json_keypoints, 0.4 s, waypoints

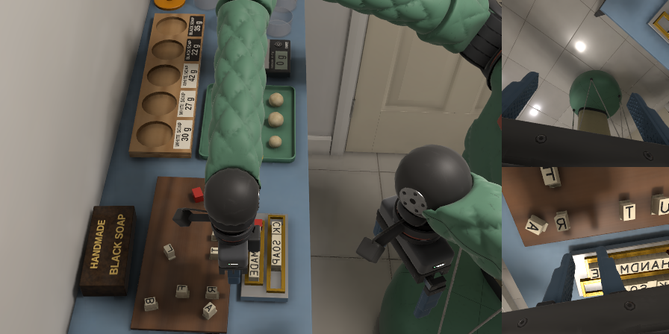R 777 39 65, 0 -1 -100, -34 -94 1, 28. L 595 241 250, 0 0 -100, 0 -100 0, 110. Camera 974 611 1038, -24 -61 -76, -93 36 1
{"right": {"points": [777.9, 40.2, 185.1, 785.5, 62.0, 65.0, 769.3, 17.0, 65.3]}, "left": {"points": [595.3, 241.2, 370.2, 595.1, 176.3, 250.1, 595.0, 306.3, 250.2]}}

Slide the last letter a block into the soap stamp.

{"right": {"points": [827.5, 77.0, 181.0, 847.6, 89.6, 60.9, 807.4, 63.6, 61.0]}, "left": {"points": [595.1, 242.1, 370.2, 594.9, 177.0, 250.2, 594.8, 307.0, 250.1]}}
